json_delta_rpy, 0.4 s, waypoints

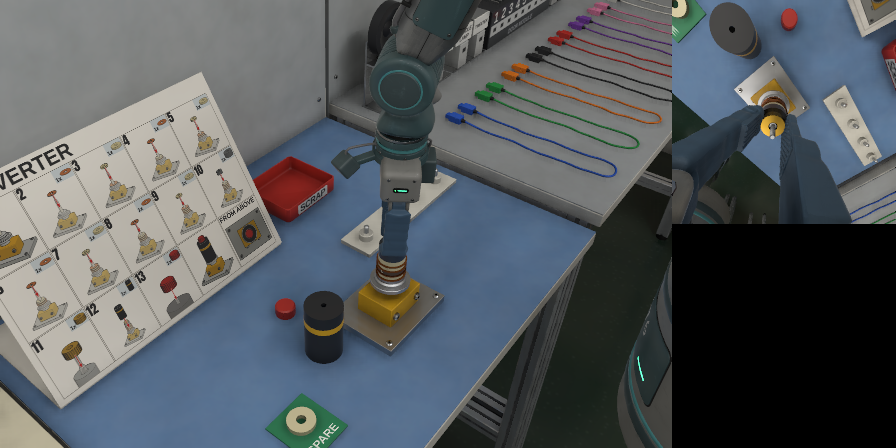R 504 -71 144, 3 -7 -100, 30 -95 7, 27. Base. Camera 334 632 748, 26 -73 -64, -94 -34 1

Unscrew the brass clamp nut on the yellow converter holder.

{"arm": {"position": {"x": 4.0, "y": 2.8, "z": -0.2}, "rotation": {"roll": -0.1, "pitch": 0.0, "yaw": 24.2}, "grip": 0.18}, "base": {"forward": 0.2, "left": -0.1, "turn_left": 0.0}}
